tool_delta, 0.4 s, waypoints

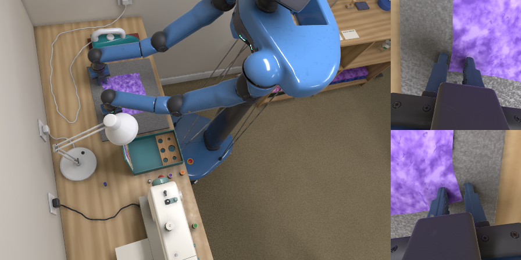R -247 1449 865, 3 100 -3, -93 2 -36, 27. L -168 1449 669, 0 100 6, 93 -2 36, 27. Base. Camera 2375, 17 91 39, 98 -19 0

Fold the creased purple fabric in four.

R500498504500500500494 L500501503500500500494 B500500500
